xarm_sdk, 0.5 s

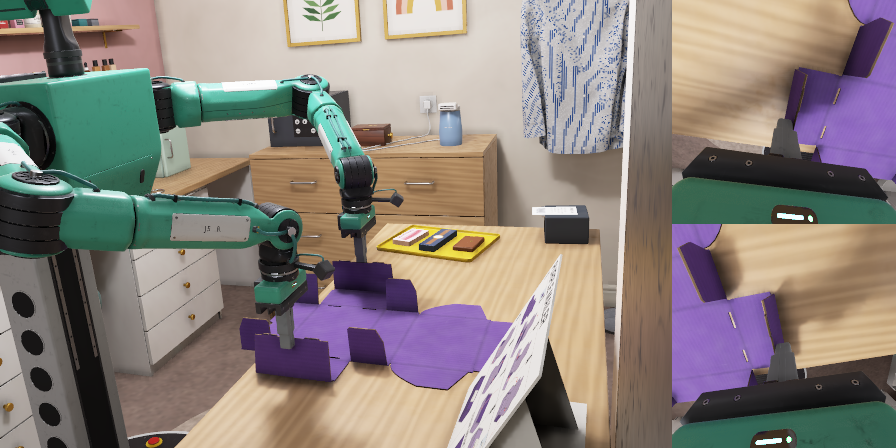R 595 -208 79, -1 0 -100, -1 -100 0, 0. L 599 201 78, 1 0 -100, -1 -100 0, 0. Base. Camera 1065 -1133 586, -35 89 -28, 94 34 -8
right.set_servo_cartesian([594.6, -208.2, 79.4, 179.8, 0.3, -0.7])
right.set_gripper_position(0)
left.set_servo_cartesian([599.1, 201.5, 77.5, 180.0, -0.4, -0.7])
left.set_gripper_position(0)
base.move(0.0, 0.0, 0.0)

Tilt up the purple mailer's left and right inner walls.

right.set_servo_cartesian([566.3, -242.8, 107.3, 180.0, 0.3, -0.7])
left.set_servo_cartesian([600.0, 226.6, 103.6, 179.8, -0.5, -0.7])
left.set_gripper_position(1)
base.move(0.0, 0.1, 0.0)
